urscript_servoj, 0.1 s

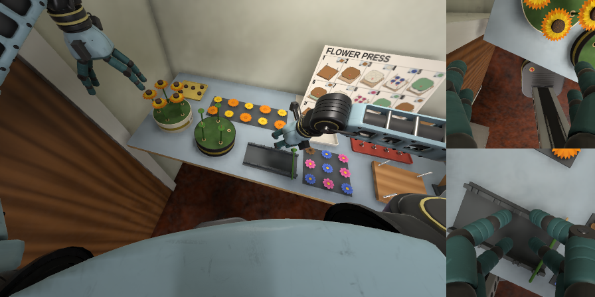R joints 60 86 -71 141 -114 73 -34, 382 -267 97, 31 4 -95, 4 -100 -3, 18, tips 19 -17 131, 19 17 131, -19 17 131, -19 -17 131. L joints 92 39 -66 80 -93 115 -50, 530 232 280, 0 0 -100, 0 -100 0, 112, tips 19 66 131, 19 -66 131, -19 -66 131, -19 66 131. Torso joints 666. Base. Camera 120 -10 550, 50 -7 -86, -14 -99 0
servoj([1.0486, 1.4951, -1.2378, 2.4566, -1.9876, 1.2755, -0.5916]) # right
rq_move(215) # right
set_thumb([0.019, -0.017, 0.131]) # right
set_index([0.019, 0.017, 0.131]) # right
set_middle([-0.019, 0.017, 0.131]) # right
set_ring([-0.019, -0.017, 0.131]) # right
servoj([1.6037, 0.6816, -1.1493, 1.3885, -1.6289, 2.0099, -0.8712]) # left
rq_move(0) # left
set_thumb([0.019, 0.066, 0.131]) # left
set_index([0.019, -0.066, 0.131]) # left
set_middle([-0.019, -0.066, 0.131]) # left
set_ring([-0.019, 0.066, 0.131]) # left
set_torso([0.666])
set_base([0.000, 0.000, 0.0000])

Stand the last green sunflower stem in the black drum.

servoj([1.0369, 1.5634, -1.2359, 2.4732, -1.9364, 1.3262, -0.4265]) # right
rq_move(214) # right
set_ring([-0.019, -0.018, 0.130]) # right
